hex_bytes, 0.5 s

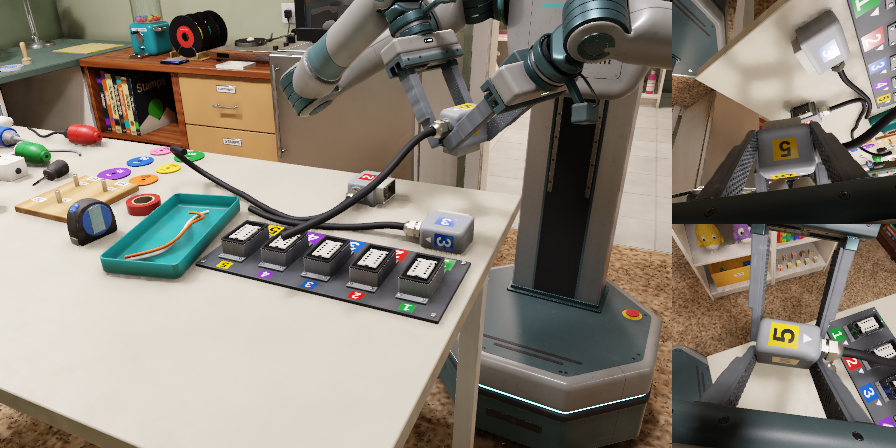R 180 288 909, 33 82 -46, -82 0 -58, 72. L 200 285 879, -40 70 58, -82 1 -58, 72. Camera 436, -2 44 90, 100 4 0

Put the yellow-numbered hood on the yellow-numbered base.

7FF80A80480080080083C80B8008037EC8057F6548
